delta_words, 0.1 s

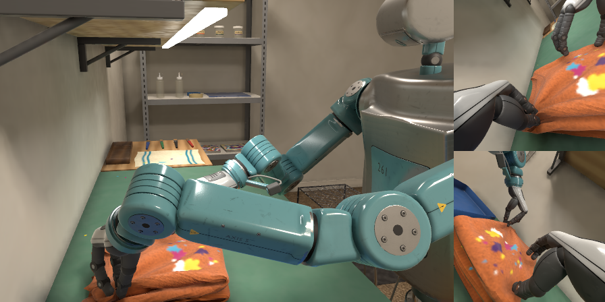R -77 332 677, -37 91 -19, -81 -42 -40, 60, tips 15 9 124, 21 84 125, 4 84 125. L -170 340 504, -10 99 9, 72 13 -68, 0, tips 17 -36 126, 22 -50 126, 3 -46 124. Base. Camera 414, 0 24 97, 100 0 0

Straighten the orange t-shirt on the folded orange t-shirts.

R right 0 open 1t500499500i500501500m500500500 L left 2 up 6 near 1 tipaway 0t503464484i496523489m502508496 B500500500
